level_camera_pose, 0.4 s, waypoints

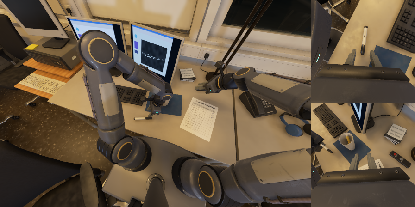R 250 459 401, -44 75 50, 75 0 66, 25. L -40 607 309, -39 92 -4, -9 0 100, 42. Camera 716, 0 85 53, 100 0 0
R563615350456575550575500566025 L490652327461592496491500600042

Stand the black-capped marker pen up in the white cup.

R562615350456575550575500566025 L490674327456590498496500600042
